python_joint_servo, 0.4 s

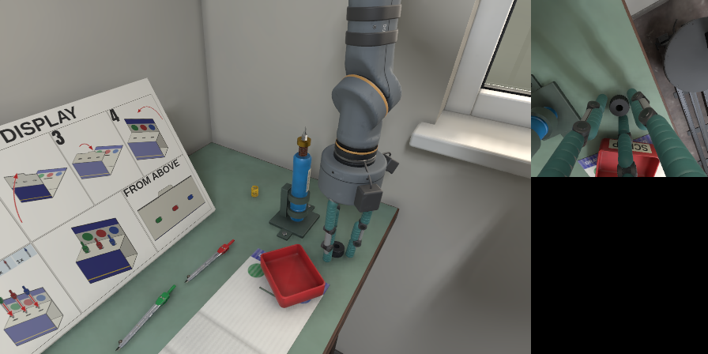R joints 35 -14 63 124 2 -8 -125, 450 -190 794, 0 0 -100, -96 -28 0, 39. Torso joints 846. Base. Camera 323 268 1258, 44 -70 -56, -84 -54 2
arm.servo_j([0.615, -0.251, 1.092, 2.162, 0.031, -0.132, -2.179])
arm.gripper.move(0.039)
torso.move(0.846)
base.move(0.000, 0.000, 0.000)

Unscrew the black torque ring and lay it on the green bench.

arm.servo_j([0.618, -0.256, 0.989, 2.217, 0.018, -0.075, -2.193])
arm.gripper.move(0.040)
